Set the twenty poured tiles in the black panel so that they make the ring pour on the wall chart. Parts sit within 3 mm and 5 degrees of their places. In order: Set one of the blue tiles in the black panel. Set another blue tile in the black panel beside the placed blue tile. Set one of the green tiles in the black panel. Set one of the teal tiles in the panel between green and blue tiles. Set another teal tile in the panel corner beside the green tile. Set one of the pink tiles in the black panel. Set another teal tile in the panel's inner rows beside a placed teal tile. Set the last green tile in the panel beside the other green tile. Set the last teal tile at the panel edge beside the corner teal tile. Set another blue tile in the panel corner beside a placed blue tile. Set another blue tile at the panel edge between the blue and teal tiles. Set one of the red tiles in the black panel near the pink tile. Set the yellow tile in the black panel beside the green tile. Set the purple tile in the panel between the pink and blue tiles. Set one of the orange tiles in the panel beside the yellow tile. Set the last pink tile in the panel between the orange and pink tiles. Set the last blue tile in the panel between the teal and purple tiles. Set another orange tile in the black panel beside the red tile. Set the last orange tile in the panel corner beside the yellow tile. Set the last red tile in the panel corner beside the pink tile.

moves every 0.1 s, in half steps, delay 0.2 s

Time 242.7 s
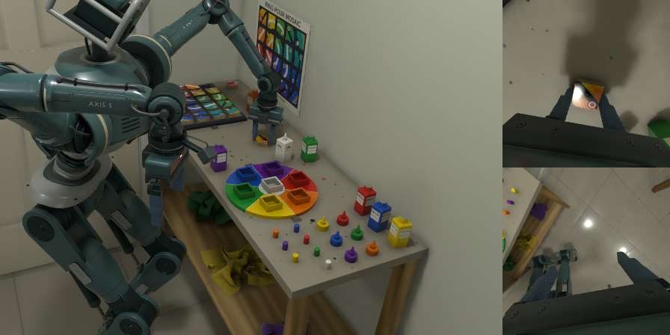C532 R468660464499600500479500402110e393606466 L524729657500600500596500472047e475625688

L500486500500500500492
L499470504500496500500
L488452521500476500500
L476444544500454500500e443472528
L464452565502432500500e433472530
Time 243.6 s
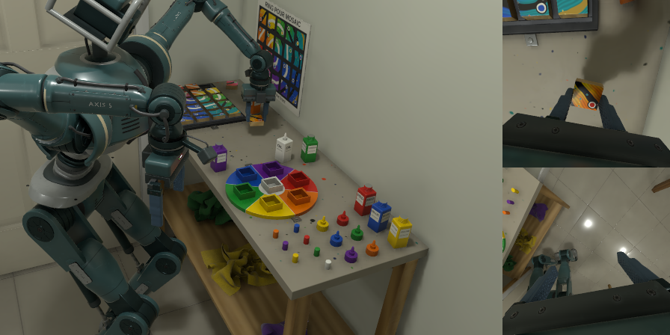C532 R468660464499600500479500402110e393606466 L514715675501600499594500535047e456617696

L452490584502410502500e456468495
L454490583502410500500e461470492
L454492585502410500500e469472490
L454494583502410502500e476478491
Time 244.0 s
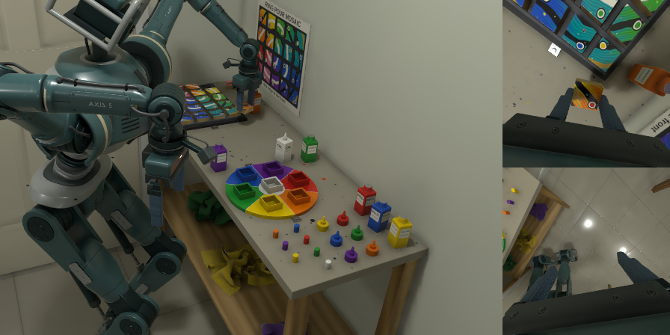C532 R468660464499600500479500402110e393606466 L505712693501600500551500586047e446611696

L454496583502410502500e480484492
L454496583502410500500e474496501
L454498583502412500500e473502508
L454500583502412500500e474510514
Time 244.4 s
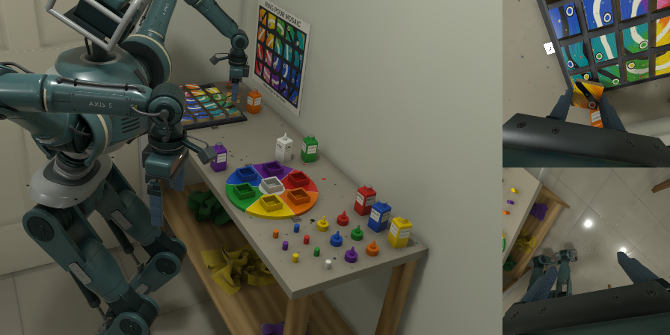C532 R468660463499600500479500402110e393606466 L495711711500600500485500599047e440608695

L456502581502410502500e480512512
L456502581502410502500e479518517
L454504583502410500500e481520518
L454506583502410500500e480526521
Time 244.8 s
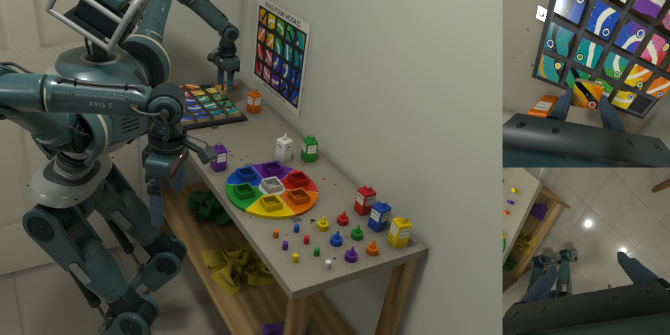C532 R468660464499600500479500402110e393606466 L485712729500600500427500568047e435611698

L454508583502410500500e480532523
L454510581502410502500e485536524
L456512581502412502500e487540525
L462518573502422500500e489544525
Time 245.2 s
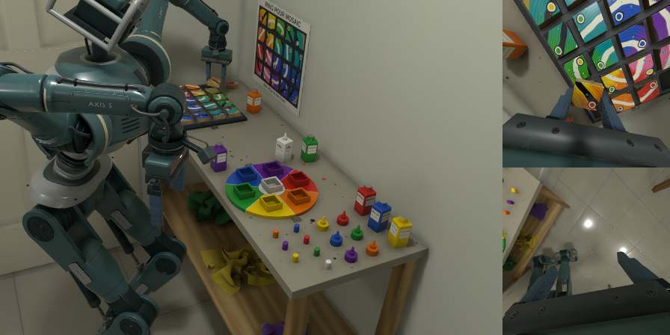C532 R468660464499600500479500402110e393606466 L475713747500600499400500507047e431617703

L468522560502436500500e490544520
L478520539502456502500e495534515
L488518523502474502500e498524511
L494512509
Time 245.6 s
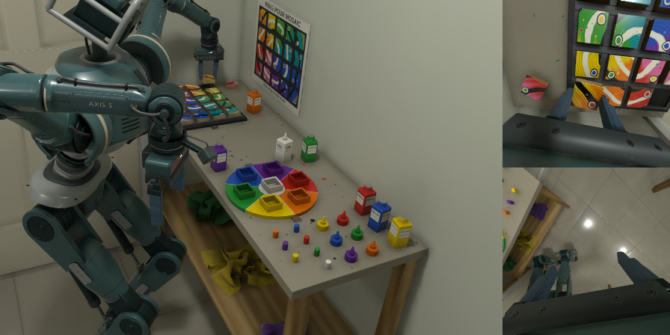C532 R468660464499600500479500402110e393606466 L468718760500600499408500460047e429626707

hold
hold
hold
hold
hold
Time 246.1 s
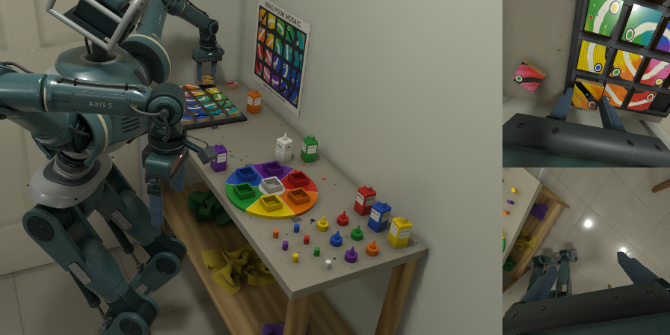C532 R468660464499600500479500402110e393606466 L467719761500600500410500456047e429628708

hold
hold
hold
L502498500
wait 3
L502514502500498500500
L505526505
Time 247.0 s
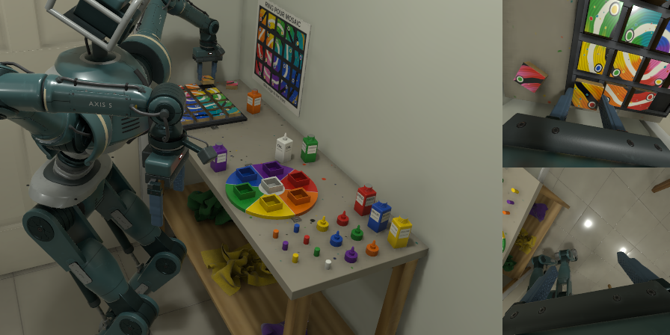C532 R468660464499600500479500402110e393606466 L468719761500600500410500456047e429628708

L503530504500498500500
L500526502
L500520500
L500514500
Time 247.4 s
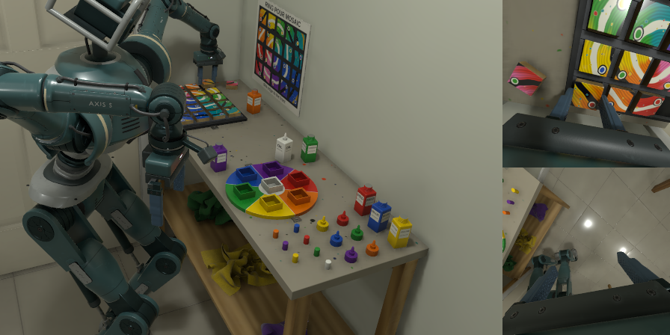C532 R468660464499600500479500402110e393606466 L468725762500600500411500455047e430631709

hold
L502504500500500500510
L502504500500500500506
hold
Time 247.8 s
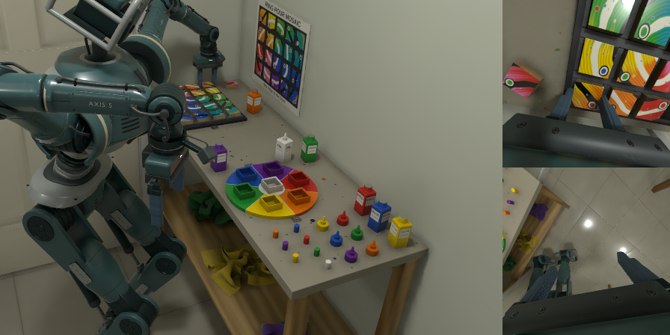C532 R468660463500600500479500402110e393606466 L468726762500600500411500455048e431632709

hold
hold
hold
L500486500
L502472502498496498500
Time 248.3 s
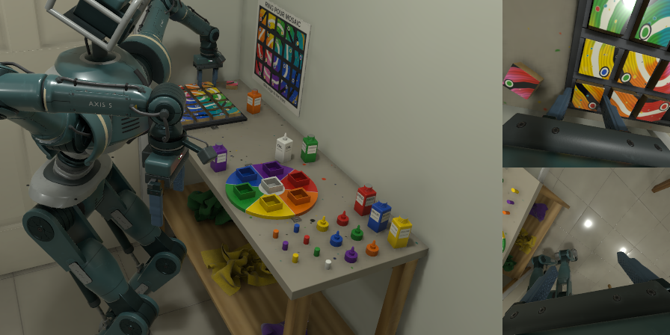C532 R468660464499600500479500402110e393606466 L468727762500600500411500455053e431632710

L520464506493476495500
L539464510486452491540e508524507
L552474514482434483500e503546516
L559484518481424477500e501554514
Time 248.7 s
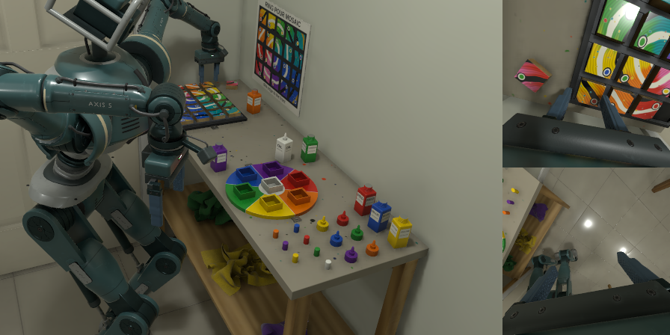C532 R468660463499600500479500402110e393606466 L473720763504600495420500440054e431633710

L564494521484422475500e502550512
L564500521486424474500e500540508
L559504520491432475500e493530506
L549506520496442478500e490516502
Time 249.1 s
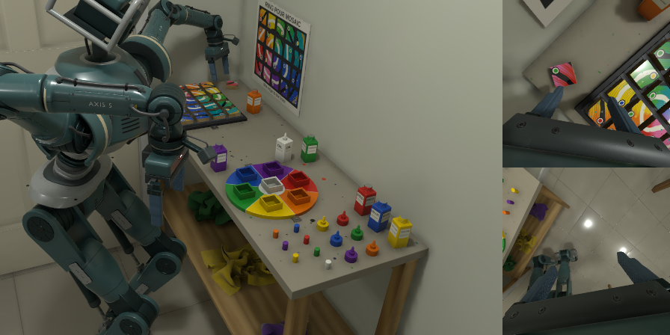C532 R468660464499600500479500402110e393606466 L486717767527596490465500406090e431644712

L534510515499460484500e492506500
L519512510500476490500e494504499
L507508505501490496500e494506501
Le496500499
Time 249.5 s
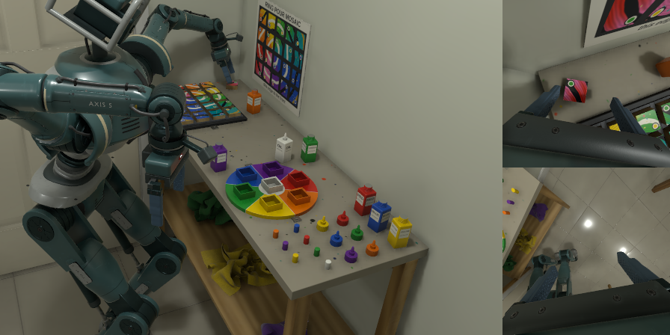C532 R468660464500600500479500402110e393606466 L493719770540591498496499400093e430646713

hold
hold
hold
hold
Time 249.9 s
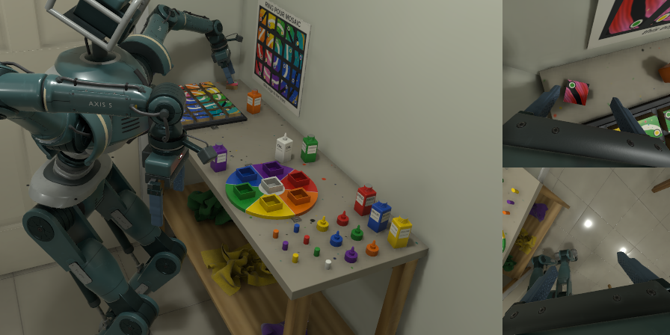C532 R468660464499600500479500402110e393606466 L494719771541591499497500400093e430647713

hold
L498520500
L498538500500498500500e505522503
L500540500e505524503
L498532500e505520503
L500520500e505516503
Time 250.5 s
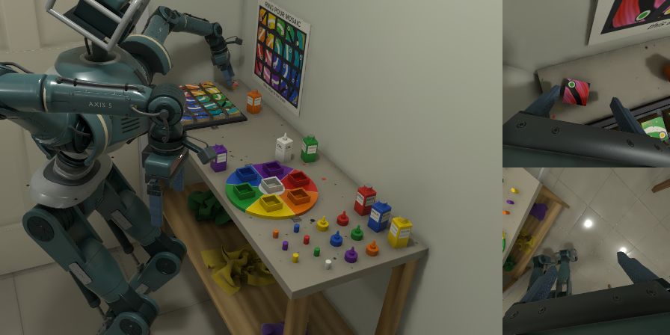C532 R468660464499600500479500402110e393606466 L493725771541591499498500400093e430650713

L500510500500500500460
L500504500500500500460
L500500500500500500460
L500500500500500500460
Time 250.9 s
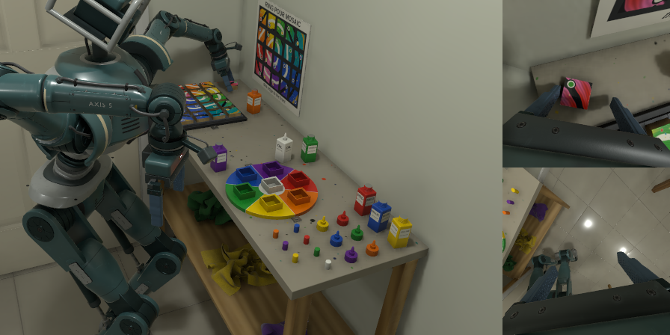C532 R468660464499600500479500402110e393606466 L493728771541591499498500400084e431652713

hold
hold
hold
hold
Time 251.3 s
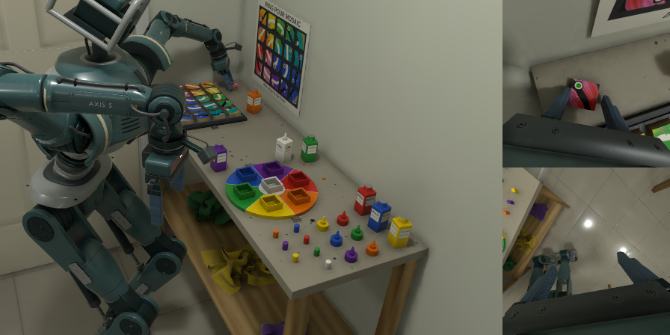C532 R468660464499600500479500402110e393606466 L493728771541591499498500400049e431652713

hold
L500500500500500500492
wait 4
L500484500
L499468496500504500500
L491454469500522500500
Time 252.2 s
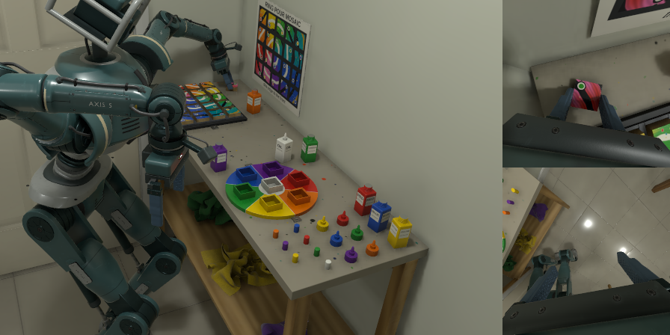C532 R468660464499600500479500402110e393606466 L493727771541591499498500400047e430651713

L483450438498544500500
L462454426498570500500
L442466426498588500500
L429478433498596500500
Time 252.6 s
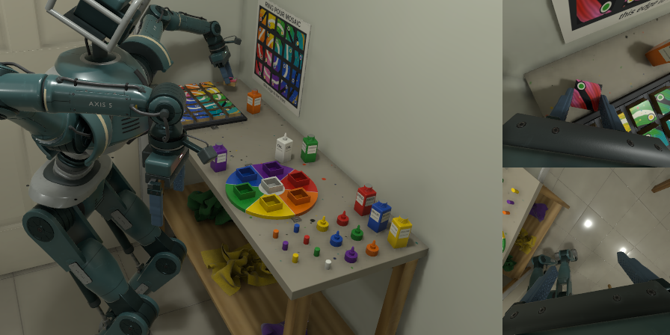C532 R468660463499600500479500402110e393606466 L489717760538591487468500405047e421646712

L422484441496598501500
L419488445496600501500
L416490452496600501500
L413494457496600501500
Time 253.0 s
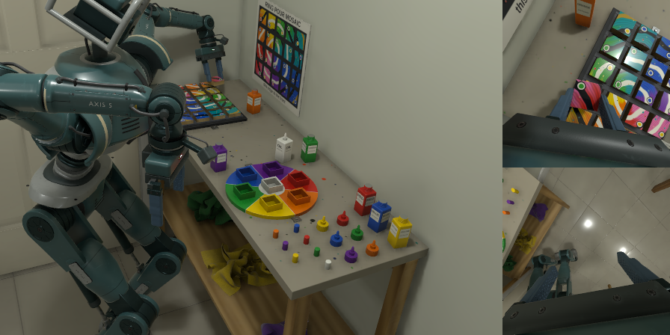C532 R468660464499600500479500402110e393606466 L473714747520592466414500450047e414644711

L411496464496600501500
L408500468496600501500
L407502475496598501500
L406504483496598501500
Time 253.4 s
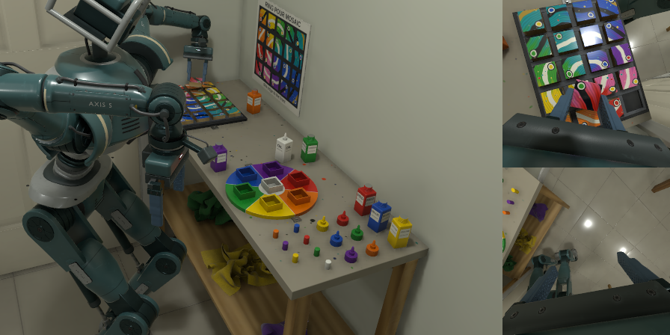C532 R468660464499600500479500402110e393606466 L454713739492592461402500521047e408641710

L406508491498596500500
L415514502498584500500
L427516511498568500500
L451516518498542500500
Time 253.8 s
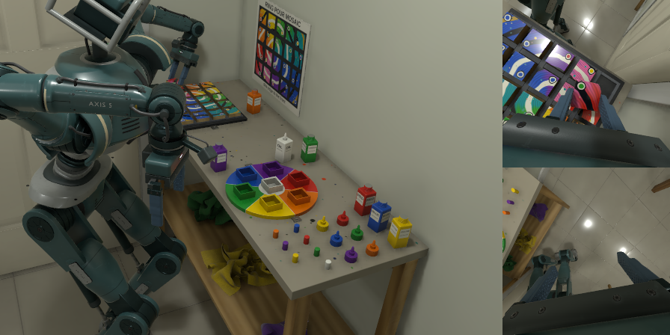C532 R468660464499600500479500402110e393606466 L434715737468592475438500579047e399637706

L472514520500520500500
L488508513500508500500
hold
hold
